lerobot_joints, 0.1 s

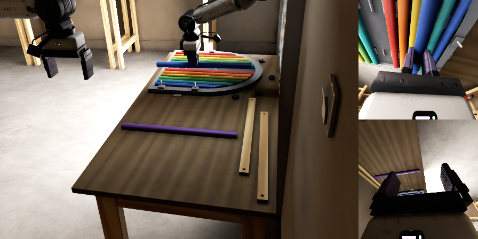R joints 65 7 -85 92 65 -92 84, 443 73 298, 0 0 -100, 0 -100 0, 94. L joints -26 60 -91 121 -24 -65 12, -152 276 99, -9 3 -100, 100 0 -9, 21. Torso joints 619. Base. Camera 1254 589 669, -83 -23 -50, -24 97 -6
{"right_j1.pos": 65.0, "right_j2.pos": 6.8, "right_j3.pos": -85.4, "right_j4.pos": 92.5, "right_j5.pos": 65.3, "right_j6.pos": -92.4, "right_j7.pos": 84.2, "right_grip.pos": 100, "left_j1.pos": -25.5, "left_j2.pos": 59.9, "left_j3.pos": -91.2, "left_j4.pos": 121.5, "left_j5.pos": -23.9, "left_j6.pos": -65.5, "left_j7.pos": 11.8, "left_grip.pos": 23, "t1.pos": 618.8, "forward.pos": 0.0, "left.pos": 0.0, "turn_left.pos": 0.0}

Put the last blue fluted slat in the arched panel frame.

{"right_j1.pos": 65.0, "right_j2.pos": 6.8, "right_j3.pos": -85.4, "right_j4.pos": 92.5, "right_j5.pos": 65.2, "right_j6.pos": -92.4, "right_j7.pos": 84.2, "right_grip.pos": 100, "left_j1.pos": -30.3, "left_j2.pos": 58.3, "left_j3.pos": -92.3, "left_j4.pos": 117.1, "left_j5.pos": -28.8, "left_j6.pos": -64.8, "left_j7.pos": 15.7, "left_grip.pos": 0, "t1.pos": 618.9, "forward.pos": 0.1, "left.pos": 0.0, "turn_left.pos": 0.0}
